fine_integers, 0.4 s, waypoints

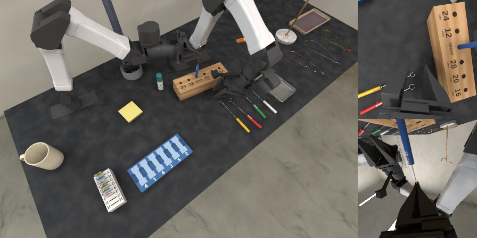R 207 241 981, 37 93 1, -93 37 0, 1. L 327 263 874, -20 -38 -90, -91 41 3, 35. Camera 646 -73 1484, -40 21 -89, 45 89 1
20707,24099,98063,-9210,13582,9204,75,32712,26306,87351,14974,-22955,3064,3460

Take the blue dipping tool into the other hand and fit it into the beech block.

20715,24321,95568,-9103,13394,9353,44,32736,26339,87345,14998,-22978,3063,3461
